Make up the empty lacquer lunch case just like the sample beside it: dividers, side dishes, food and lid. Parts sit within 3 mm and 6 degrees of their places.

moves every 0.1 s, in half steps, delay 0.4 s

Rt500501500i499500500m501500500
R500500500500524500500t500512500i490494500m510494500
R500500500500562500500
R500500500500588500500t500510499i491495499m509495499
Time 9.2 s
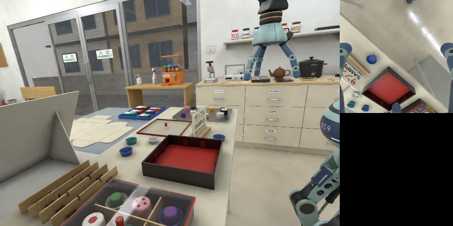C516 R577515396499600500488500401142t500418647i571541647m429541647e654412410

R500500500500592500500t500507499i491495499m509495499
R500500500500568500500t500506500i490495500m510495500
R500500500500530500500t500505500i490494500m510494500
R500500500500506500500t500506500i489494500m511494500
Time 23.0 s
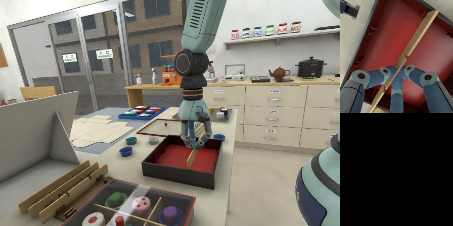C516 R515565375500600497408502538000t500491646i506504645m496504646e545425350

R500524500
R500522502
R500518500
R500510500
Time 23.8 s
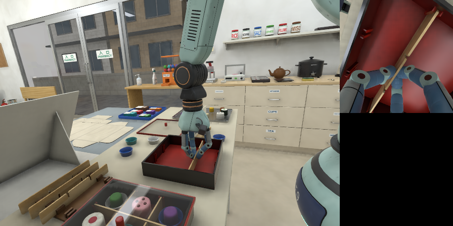C516 R515573375501600498408502538000t500491646i505504645m496504646e540430354

R498502502t500501500i499500500m501500500
R498502502t500498500i502501500m498501500
R498498500t500496500i504502500m497502500
R498478500t500492499i507504499m492504499
R498452500t500492499i507504500m492504500
R488426495t500496500i506503501
R471418489
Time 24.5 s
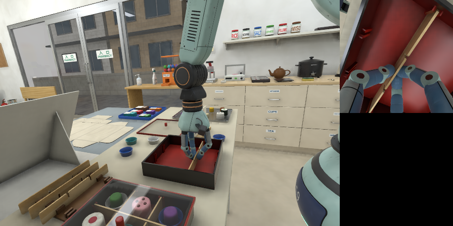C516 R515573375501600498408502538004t500488647i507505646m493505646e539430354

R441440481500502500500t500501501
R416468471m499500500
R404490468
R401498465500500500500
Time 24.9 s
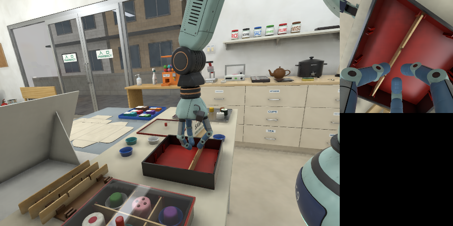C516 R512561374501600498408501538019t500481646i514509646m486509646e545424349

R401500465
R403500466502500502500
R403500466
R403500466
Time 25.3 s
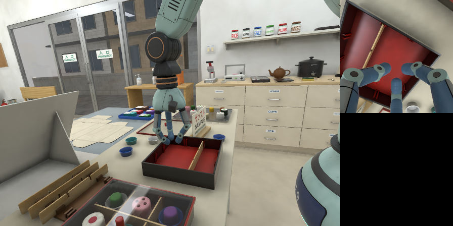C516 R494554368501600499408502539020t500481647i515509646m485509646e543424343

R401502465500502502500
R401502465
R403500466
R403502466
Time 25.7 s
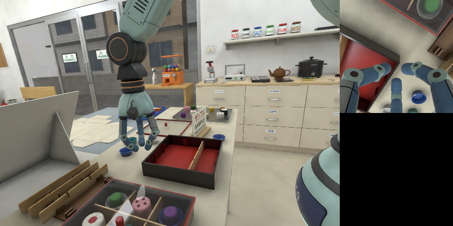C516 R473554360501600500408501539020t500481647i515509646m484509646e532430340

R402508467
R410516470
R438530479502500502500
R473538490
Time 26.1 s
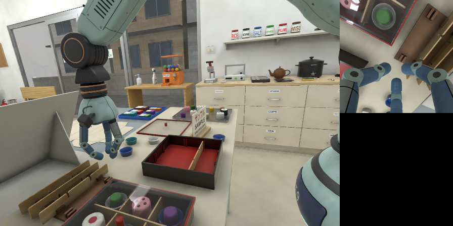C516 R448554351501600500408501540020t500482647i515509646m484509646e518443336

R492526495
R498510500
hold
hold
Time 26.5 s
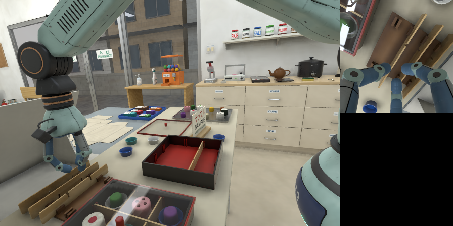C516 R435559347501600500408501540020t500482647i515509646m484509646e510453334

R500514500
R500530500
R502540500
R502540500
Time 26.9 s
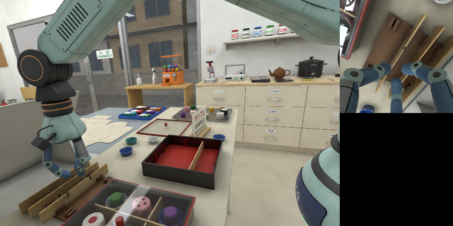C516 R434562347500600500408500540020t500482647i515509646m484509646e509456334

R500534498
R500524500
R500514500
hold
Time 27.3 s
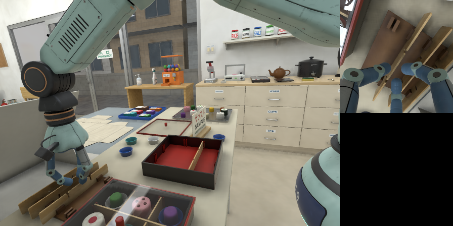C516 R435568347500600500408500540020t500482647i515509646m484509646e507458335

hold
Rt500505500i497498501m504498501
hold
Rt500506500i496497500m504497500
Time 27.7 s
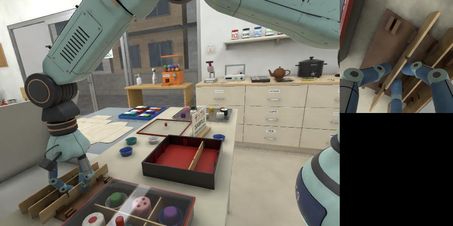C516 R435573347500600500408500540020t500482647i515509646m484509646e506462335

Rt500505500i495497500m505497500
Rt500505500i495497500m505497500
Rt500506500i495497500m505497500
Rt500500499i499499499m506496499
R500500500t500506496i493495495m508495495
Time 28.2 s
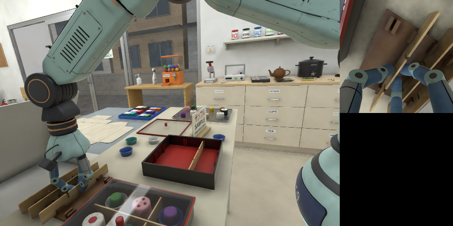C516 R435573347500600500408500540010t500487647i512507647m488507647e506461335

Rt500516491i482488487m517488487
Rt500524485i474484478m525484477
Rt500525484i473483476m527483475
Ri473484477m526483476
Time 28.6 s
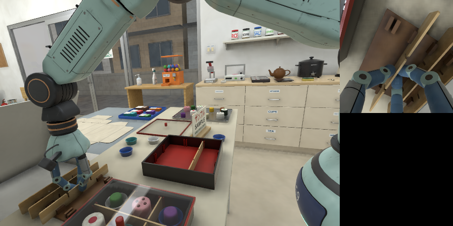C516 R435572347500600500408500540004t500489647i508506647m493505648e506461335

hold
hold
Rt500523485
hold
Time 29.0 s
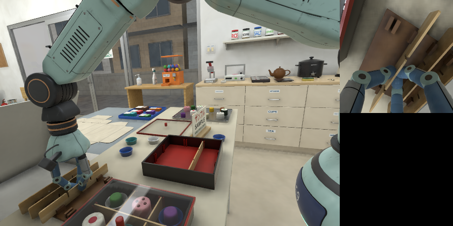C516 R435573347500600500408500540000t500491646i505504645m495504646e506461335

R500496500
R500484500
R502468500
R506446503
R515428509
R544438522498500500500
R569458536
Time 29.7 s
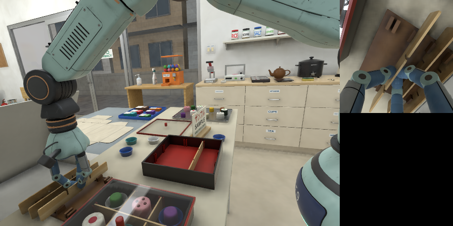C516 R435570347500600500408500540000t500491646i505504645m495504646e506460335

R582478545496500500500
R588492548
R588500546498500500500
R590500548498500500500
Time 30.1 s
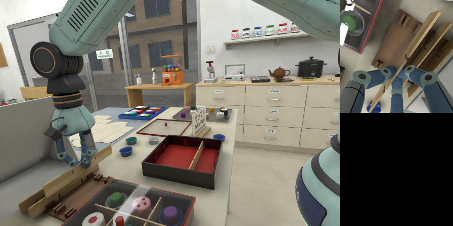C516 R441557350500600500408500540000t500491646i505504645m495504646e512450335

R588500548
R588500546498500500500
R588500546
R588500548498500500500
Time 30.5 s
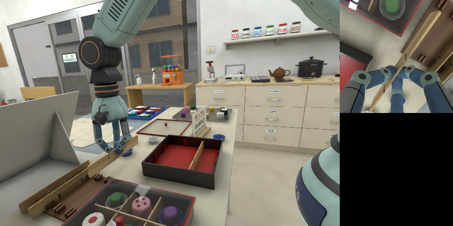C516 R461556360499600498408500540000t500491646i505504645m495504646e523438340

R590500548498498498500
R586500546498498498500
R569500536498500500500
R548498524
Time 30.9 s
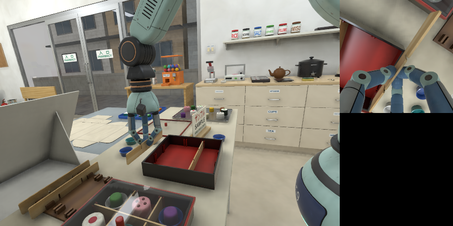C516 R480555371498600496408500540000t500491646i505504645m495504646e534431345

R525500514
R508500505
R500500500500500498500
hold
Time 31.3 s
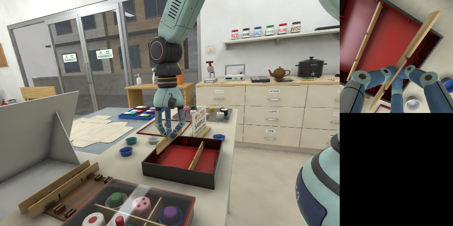C516 R497555380498600494408500539000t500491646i505504645m495504646e542426349

hold
R500510500500498498500
R498520502500496496500
R498524502
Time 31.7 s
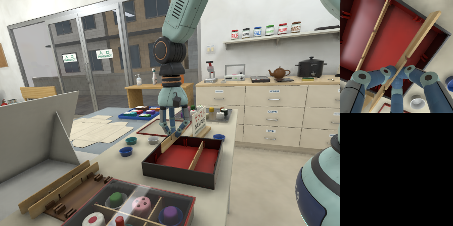C516 R499555381499600494408501539000t500491646i505504645m495504646e543426350

R498528500
R500526498
R502522500
R502514504
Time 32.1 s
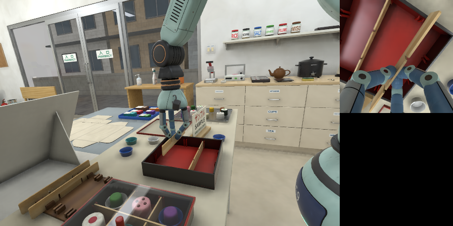C516 R499558381501600495407503538000t500491646i505504645m495504646e542427351

R501508506
R502506504502500498500
R500508500506500499500
R500508498508500499500
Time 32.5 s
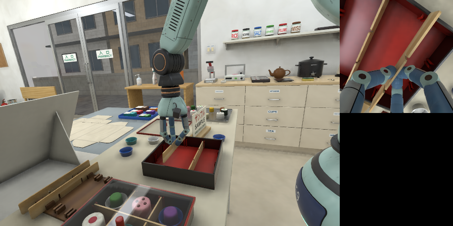C516 R499563381501600495407503538000t500491646i505504645m495504646e539430353

R500508498506500497500
R500510500
R498514500
R498520500502500500500
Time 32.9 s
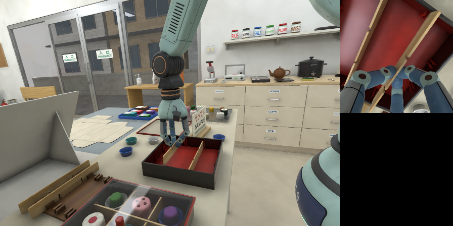C516 R499565381502600498407502538000t500491646i505504645m495504646e537431353

R500524500
R500524500i474484478
R500520500
R500516500
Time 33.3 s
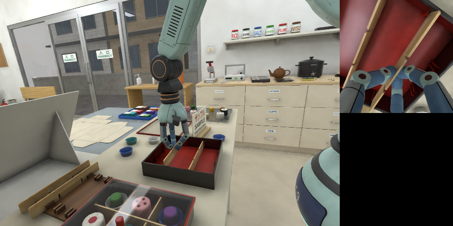C516 R499568381503600499407503538000t500491646i505504645m495504646e536432353

R500510500
R500504500
R500502500
hold
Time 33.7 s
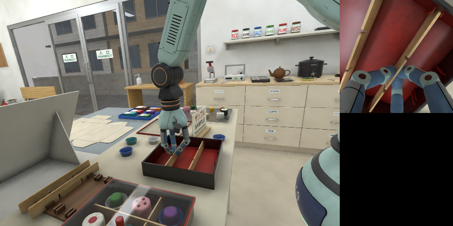C516 R499572381503600500407503538000t500491646i505504645m495504646e533435354

hold
R498502500t500512493i486491490m514491490
R498502502t500501500i499500500m501500500
R498502502t500498500i502501500m498501500
R498498500t500496500i503502500m497502500
R498476500t500492499i507504500m492504500
R496446500t500492499i507503500m492504500
R485424493t500496500i506503501
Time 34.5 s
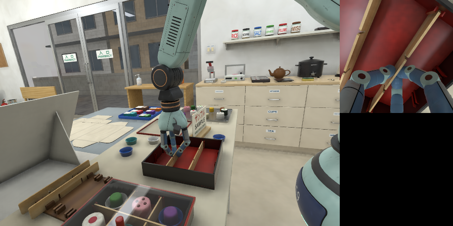C516 R499573381503600500407503538001t500489647i506505646m494505646e533436355

R467416485i504501501
R438442475
R411472464498502500500m499500500
R397492457
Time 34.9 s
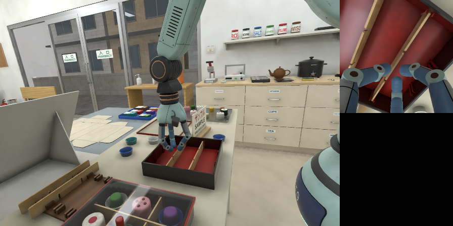C516 R498565381503600500408502538017t500481646i513508646m487509646e536432353

R395498455500502502500
R397502457
R401502457
R401502457
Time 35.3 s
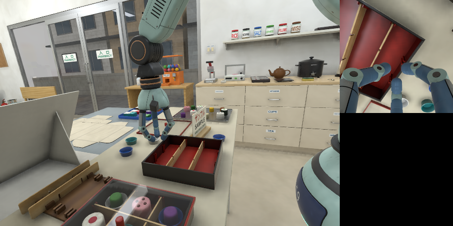C516 R483554375503600500408503539020t500481647i515509646m485509646e536429346

R397500457500502504500
R397500457
R401502459
R399506459
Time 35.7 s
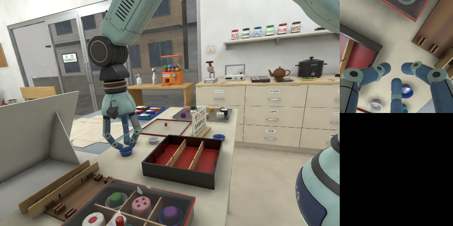C516 R461554365502600500408502539020t500481647i515509646m484509646e525437343

R405514462
R436530472500502504500
R469542485
R488528497
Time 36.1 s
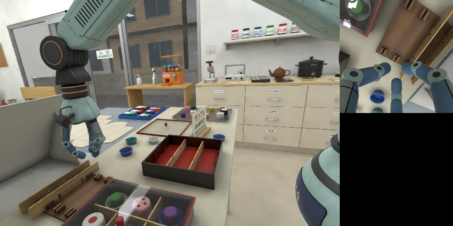C516 R438554356501600500408501540020t500481647i515509646m484509646e514449339

R498510500
hold
hold
R500514500
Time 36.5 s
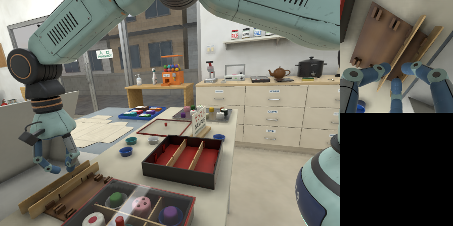C516 R426561350501600500409501541020t500481647i515509646m484509646e505464336

R500530500
R498540500
R500542500
R500534500
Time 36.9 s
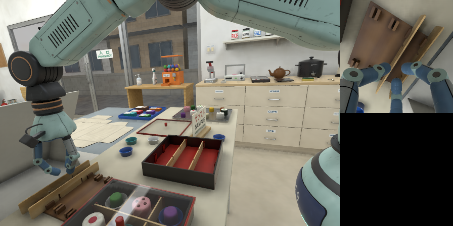C516 R426563350500600500409500541020t500481647i515509646m484509646e504465336

R500526500
R500514500
hold
hold
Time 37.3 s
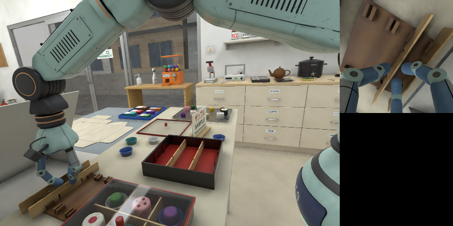C516 R426570350500600500409500541020t500481647i515509646m484509646e503469336

Rt500505500i496498500m503498500
hold
R500498500t500505500i496498500m504498500
Rt500505500i496498500m504498500
Rt500505500i496498500m504498500
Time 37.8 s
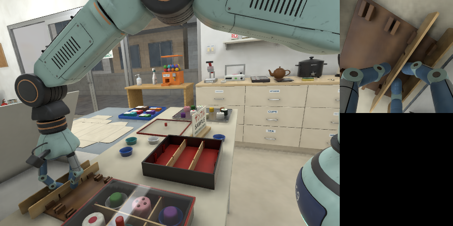C516 R426573350500600500409500541020t500482647i515509646m484509646e502470336

Rt500505500i496497500m504497500
Rt500500499i500499500m504497500
Rm504497500
Rt500500499m505496499
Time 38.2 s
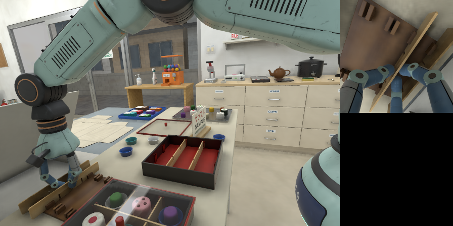C516 R426572350500600500409500541009t500488647i511506647m489507646e502470336

Rt500505498i494496497m505496497
Rt500515493i482490489m516490488
Rt500522487i474485480m524485479
Rt500524485i473484477m526484476
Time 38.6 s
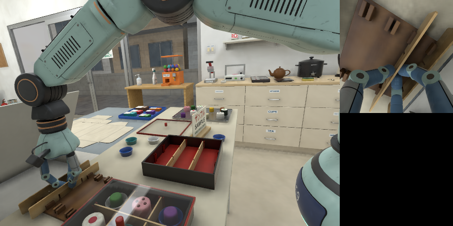C516 R426572350500600500409500541006t500488647i510506647m492505647e502470336

hold
hold
hold
hold
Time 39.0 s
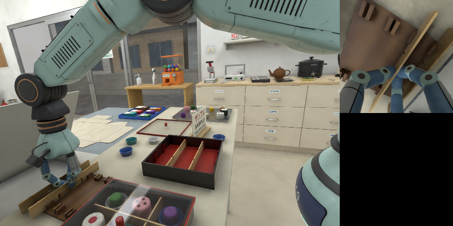C516 R426572350500600500409500541000t500491646i506504645m495504645e502470336

hold
R500496500
R500482500
R502466500
R508444503500506500500
R517432508500514500500
R535440515500524500500
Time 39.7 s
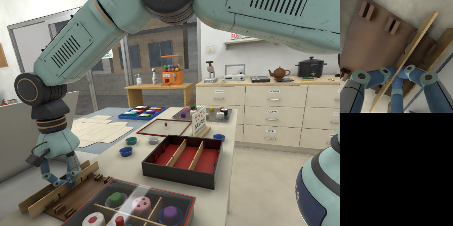C516 R426572350500600500409500541000t500491646i506504645m496504645e502470336

R554460523498532498500
R566478528498536500500
R570494530500536500500
R572500530500538500500
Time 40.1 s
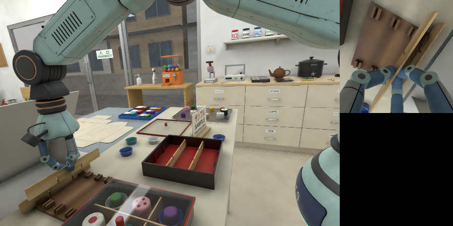C516 R428559351499600500412499547000t500491646i506504645m496504645e506462336

R570500528498536500500
R570498528498536500500
R570498530498536498500
R572500530500536500500
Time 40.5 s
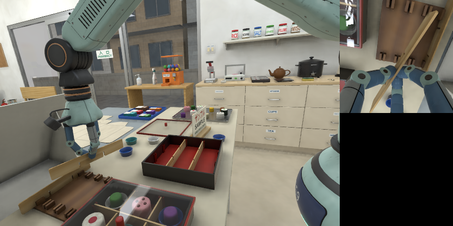C516 R443556357498600499428499570000t500491646i506504645m496504645e514448339

R570500530500536500500
R570500528500538500500
R570500528500536500500
R572500530500536500500
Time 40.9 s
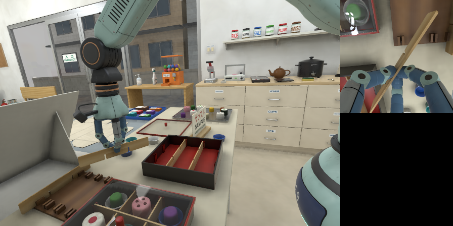C516 R459555364498600498450500587000t500491646i506504645m496504645e523439342

R572500530500538500500
R570500530500536500500
R570500528500536500500
R572500528500538500500
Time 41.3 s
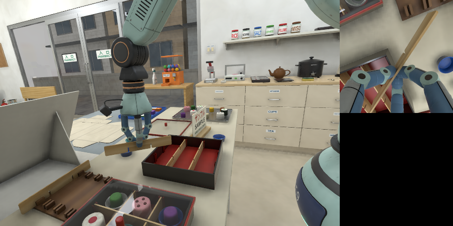C516 R474556371496600499476500597000t500491646i506504645m496504645e531432344

R570498530500536500500
R572500530500536500500
R570500528500536500500
R562500525500530500500
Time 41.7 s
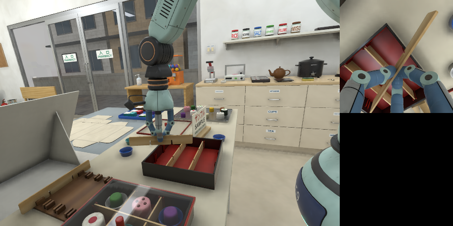C516 R490556377495600500505501600000t500491646i506504645m496504645e539427347

R550500520500524500500
R527500510
R508500503500504498500
hold
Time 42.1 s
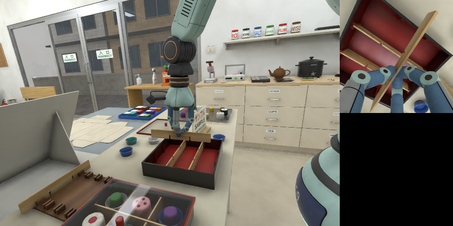C516 R505556384494600501532501595000t500491646i506504645m496504645e547424349

R500500500
R500500502
R502508504500500502500
R504516504498500504500
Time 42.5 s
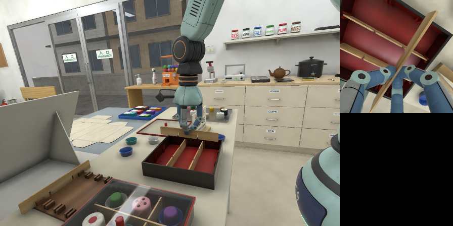C516 R510556386495600501539501592000t500491646i506504645m496504645e550422349

R502524502
R500528500
R500526500
R500522500
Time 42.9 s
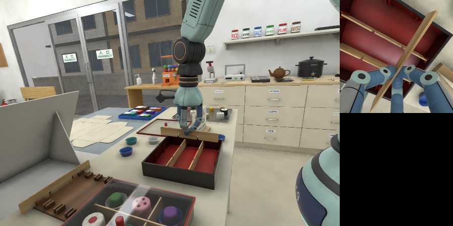C516 R511557386494600501539502592000t500491646i506504645m496504645e549423350

R502514498
R506506497
R504506498498500498500
R500508500499502494500
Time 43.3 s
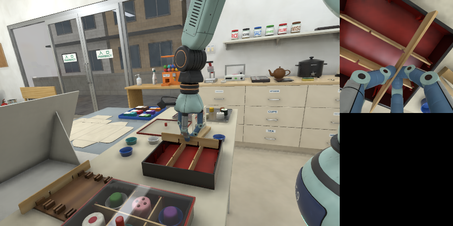C516 R511562387493600500539503592000t500491646i506504645m496504645e547425353

R500508502497500492500
R500508500497500494500
R498510500
R498514500
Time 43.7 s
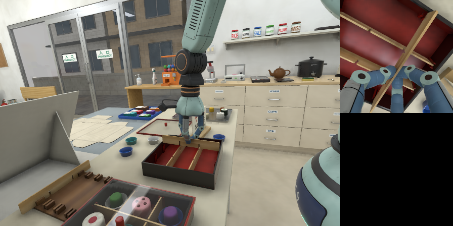C516 R511564386494600499540503592000t500491646i506504645m496504645e546427354

R500520500
R500524500
R500524500
R500520500
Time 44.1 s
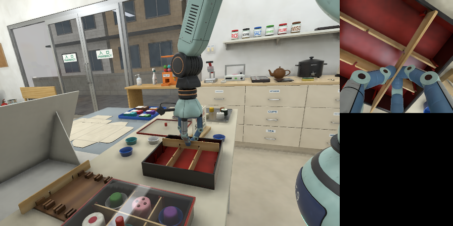C516 R511566386498600498540503592000t500491646i506504645m496504645e543429356

R500514500
R500510500
R500506500
hold
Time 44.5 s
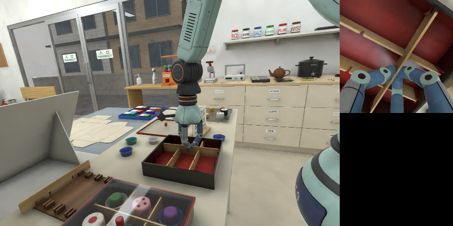C516 R511571386498600498540503592000t500491646i506504645m496504645e541432358

hold
R500502502t500512493i486491490m514491490
Rt500500501i499500500m501500500
Rt500498500i502501500m498501500
R500498502t500496500i503502500m497502500
R500476502t500493499i507503500m492504500
R498450500500498500500t500492499i507503500m492503500
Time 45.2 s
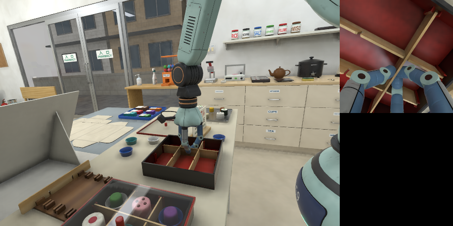C516 R511573386498600498540503592000t500490646i506504645m495504645e540433359

R490430495500490498500t500496500i506503501m493503501
R477424492500482498500
R453440486500474500500
R434466478500466500500m499500500
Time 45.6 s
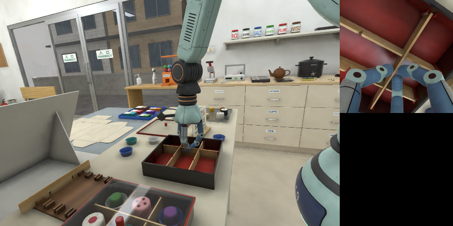C516 R511568387498600498540503592014t500483646i512507646m488508646e542430357

R420486473500462500500m499500500
R418496473500464500500
R418500473500464500500
R420502473500464500500
